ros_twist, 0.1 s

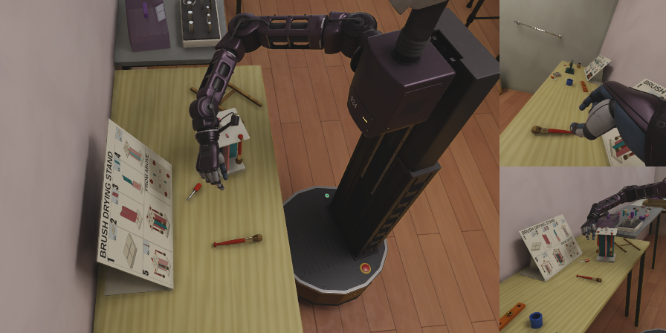R 501 1 201, -24 46 -86, 54 79 27, 16, tips 13 20 104, 13 59 105, 6 37 62, -8 34 55, -18 33 50. Base. Camera 699 575 1240, -23 -48 -84, -93 35 5

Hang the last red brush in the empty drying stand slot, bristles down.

twist: {linear: {x: -0.008, y: 0.178, z: -0.124}, angular: {x: -0.50, y: -0.37, z: 0.42}}
gripper: {position: 0.016}
thumb: {thumb_x: 0.000, thumb_y: 0.000, thumb_z: 0.000}
index: {index_x: 0.000, index_y: 0.000, index_z: 0.000}
middle: {middle_x: 0.000, middle_y: 0.000, middle_z: 0.000}
ring: {ring_x: 0.000, ring_y: 0.000, ring_z: 0.000}
little: {little_x: 0.000, little_y: 0.000, little_z: 0.000}
cmd_vel: {linear: {x: 0.000, y: 0.000}, angular: {z: 0.00}}
